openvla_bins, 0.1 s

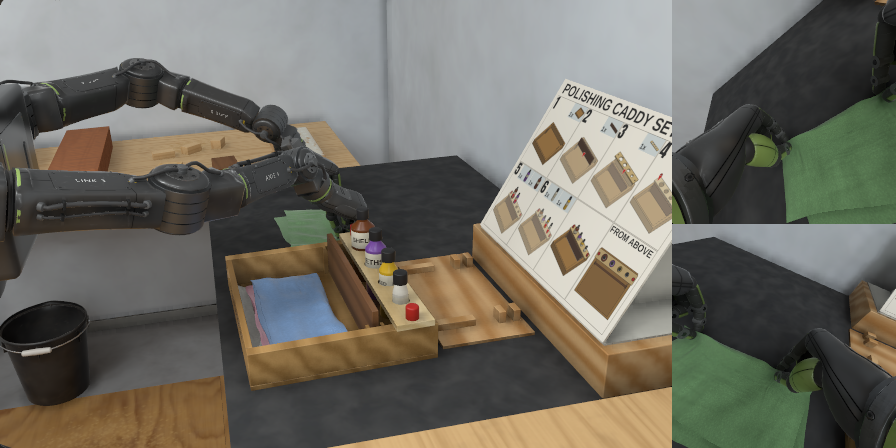R 15 16 1438, -5 74 67, 97 -12 21, 0, tips 15 39 125, 16 53 126, 6 45 63, -10 43 56, -22 42 50. L -26 -44 1584, 6 94 34, -97 14 -22, 0, tips 16 -47 122, 16 -62 124, 7 -45 63, -10 -43 56, -22 -42 51. Base. Camera 591, -5 -92 -39

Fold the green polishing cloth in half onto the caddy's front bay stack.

128 128 128 128 128 128 0 128 128 128 128 128 128 128 128 128 128 128 128 128 128 128 128 128 128 128 128 128 0 128 136 130 127 124 130 127 128 130 128 129 130 128 128 130 128 128 128
